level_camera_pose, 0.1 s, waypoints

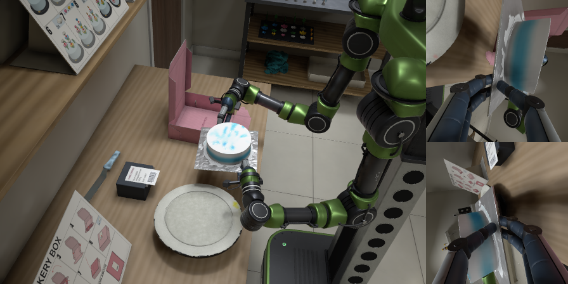R 77 1025 1189, -33 47 -82, 18 88 44, 0, tips 0 -8 144, 12 7 146, -12 6 146. L 159 1024 981, -7 47 88, -4 -88 47, 0, tips 0 7 145, 12 -8 146, -12 -7 146. Base. Camera 1221, 4 68 74, 100 -5 0
R519756547467547418518588544000t500500500i500500500m500500500 L540756495493547588496412547000t500500500i500500500m500500500 B500500500

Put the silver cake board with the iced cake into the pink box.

Rt500514493i500480489m500481489 Lt500485493i500523486m500523486 B498488498
